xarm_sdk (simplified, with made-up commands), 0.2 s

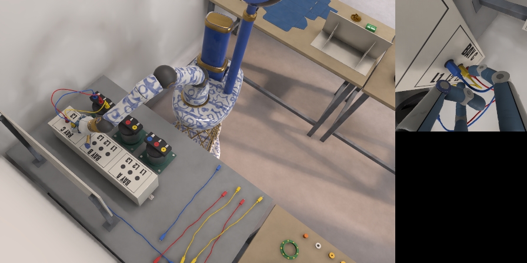R 546 -403 179, 1 -73 -68, 2 -68 73, 33, tips 0 29 102, 20 12 147, -20 11 146. Base. Camera 1003 319 1488, -47 -13 -87, -42 91 8
arm.set_servo_cartesian([545.6, -403.5, 178.7, 132.9, 0.5, 1.0])
arm.set_gripper_position(200)
arm.move_thumb(0.0, 28.6, 102.5)
arm.move_index(20.0, 11.5, 146.7)
arm.move_middle(-19.7, 11.0, 146.1)
base.move(0.0, 0.0, 0.0)

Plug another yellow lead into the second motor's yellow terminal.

arm.set_servo_cartesian([544.7, -387.9, 190.8, 133.1, 0.6, 1.0])
arm.set_gripper_position(199)
arm.move_index(19.4, 11.5, 146.4)
arm.move_middle(-19.5, 11.1, 146.2)
base.move(0.0, -0.1, 0.0)
